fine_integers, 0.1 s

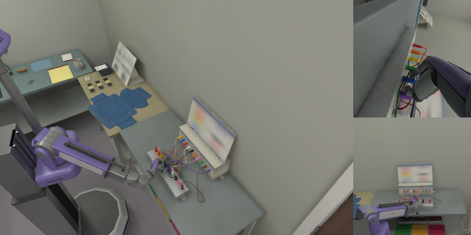R 655 -156 65, 90 4 -43, 2 99 15, 7, tips 15 29 122, 15 67 123, 6 36 87, -8 31 78, -18 32 71. Base. Camera 467 -1046 1392, 21 68 -70, 95 -32 -3
65483,-15566,6512,1165,20192,1325,744,1497,2897,12237,1509,6673,12278,634,3610,8684,-828,3092,7808,-1819,3200,7051,0,0,0

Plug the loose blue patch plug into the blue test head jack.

64940,-15676,6649,1177,20191,1333,853,1469,2855,12182,1504,6700,12291,632,3617,8700,-829,3079,7755,-1781,3220,7108,-3,-2,-1
